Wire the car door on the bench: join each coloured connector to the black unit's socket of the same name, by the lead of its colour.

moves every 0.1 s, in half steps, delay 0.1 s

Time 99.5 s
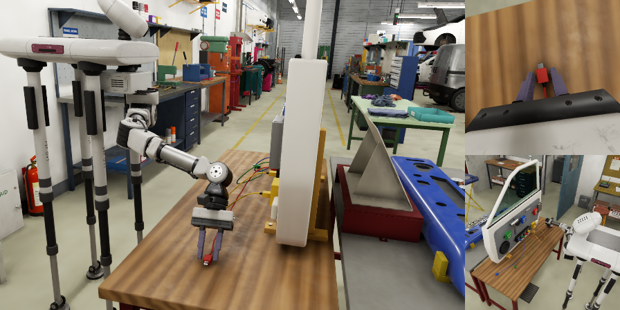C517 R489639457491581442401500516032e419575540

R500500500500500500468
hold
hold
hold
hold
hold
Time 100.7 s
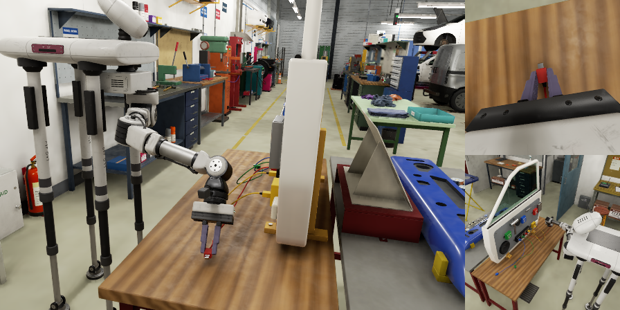C517 R490633458494581442401500511019e417572539

R524434531500464500500
R529430538500460500500
R530434540500460500500
R530434540500460500500
R530434543502460501500
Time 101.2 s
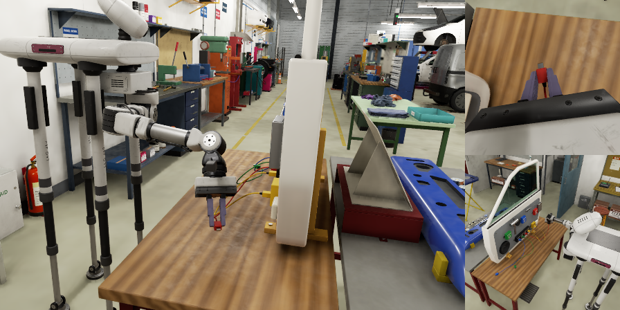C517 R496616466512581443402500479019e407563540

R532432544502460501500
R532432544501460498500
R530432543501460498500
R529432545500460500500
R529432545500460500500
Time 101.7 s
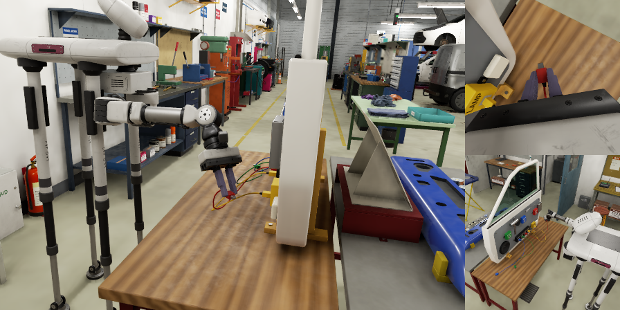C517 R503598478532581451416500445019e400556541

R530432546500460500500
R529432545500460500500
R529432545500460500500
R529432545503460500500
R530434543502460501500
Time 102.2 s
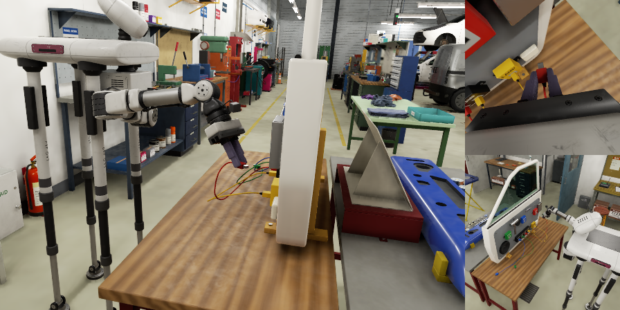C517 R511580490547581465441499419019e400551542

R532438540500460500500
R534446534500462500500
R534462521500468500500
R534478508500476500500
R537492498
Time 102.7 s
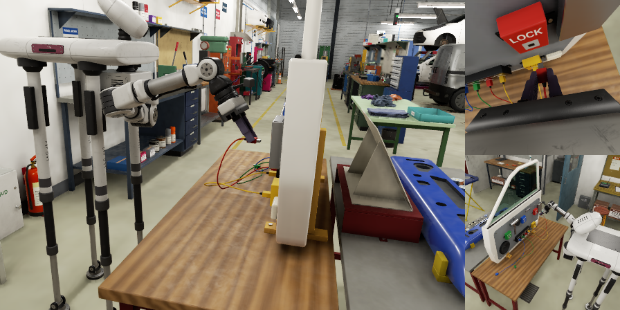C517 R519565499556581483472500404019e408549542

R536498492500496500500
R523500493
hold
R500500500
hold
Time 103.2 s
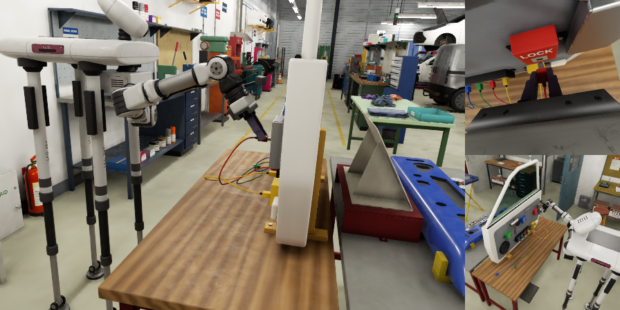C517 R526564499557581486477500403019e415549543

hold
hold
R501500498
R504500498
R510500497
R511500499
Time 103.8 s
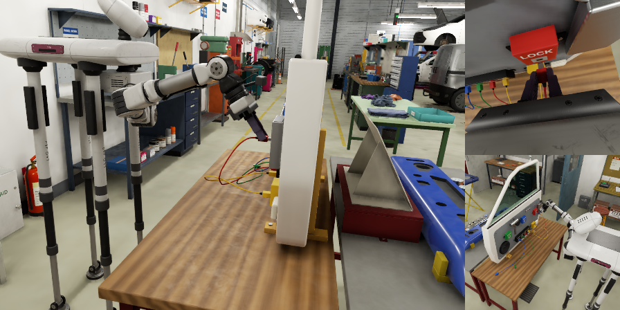C517 R526564499557581486477500403019e416549543

R512500497
R511500496
R511500496
R512498497500500497500
R515498497
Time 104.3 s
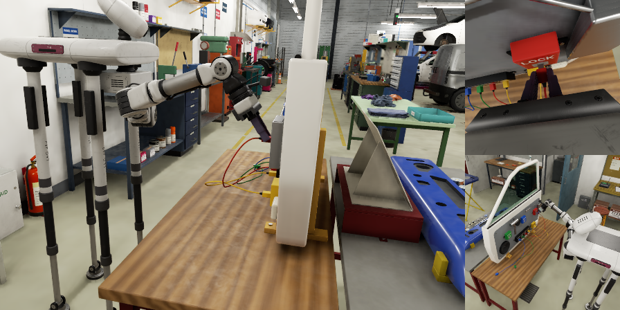C517 R528564498556582487477500403019e419549543

R518498496
R519498495
R522498494
R526498492
R528498494
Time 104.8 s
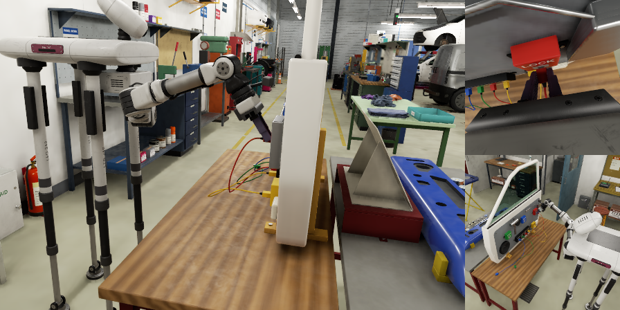C517 R530564498555583487477500403019e422549544

hold
hold
R516498495
R512498497
R508498499
R503498500
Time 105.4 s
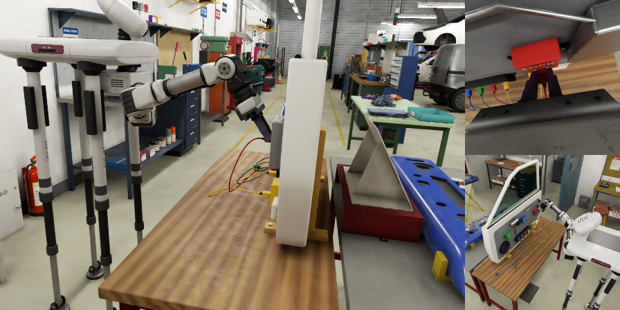C517 R531564497555582487477500403019e423549544

R499498502
R499498502
hold
hold
R499498502500500500513
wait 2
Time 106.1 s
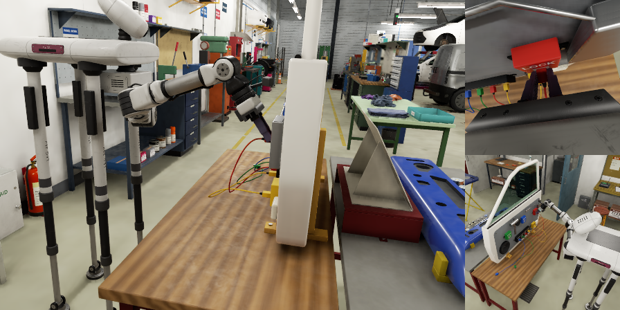C517 R531565498557581486477500403019e421549543

hold
hold
hold
R497496500
R488478503
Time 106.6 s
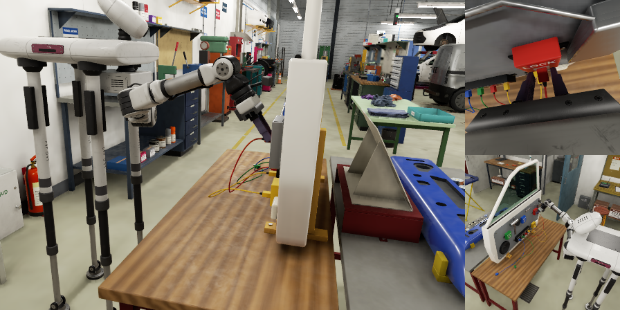C517 R530564498557581486477500403032e421549543

R481464508500498500500
R483466519500492500500
R491480538500488500500
R502498567500484500500
R507510589500480500500
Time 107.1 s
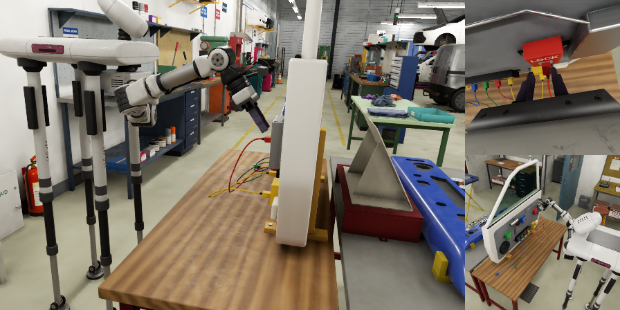C517 R527558504558581490483500401032e416546544

R514520604500480500500
R516526608502482501500
R516528611502482501500
R514530609500482500500
R516532608500484500500
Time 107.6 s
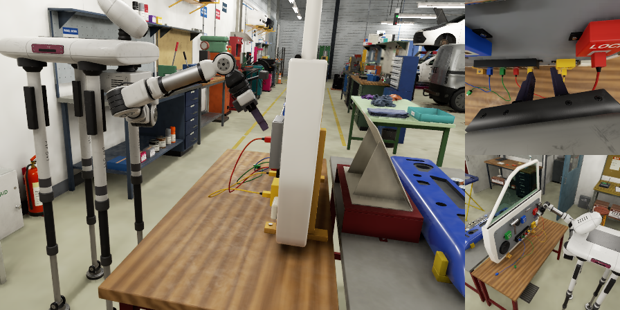C517 R530563528558581499498500400032e412549543

R516534608500484500500
R516536608502484501500
R517536606502484501500
R517534606500484500500
R517534606500484500500
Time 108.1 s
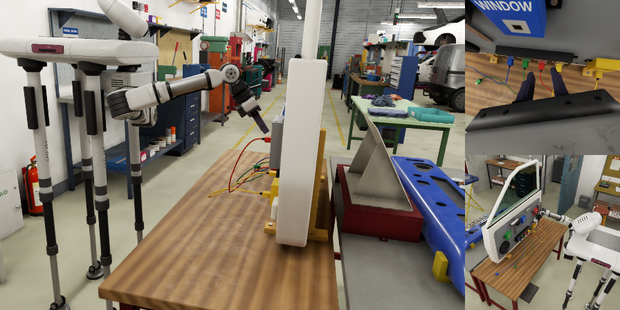C517 R533572557558581507512500401032e413551542

R516536608500484500500
R517536606501484498500
R517536606500484500500
R517536606502484501500
R517536606500484500500
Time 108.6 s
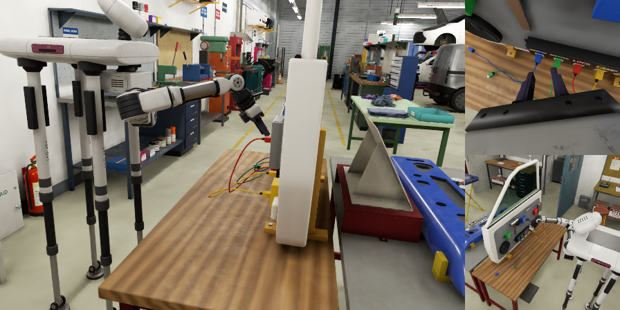C517 R537581585556581515526499404032e421552543

R518538605500484500500
R519536603500484500500
R521536604502484501500
R522536605501484498500
R522538605501484498500
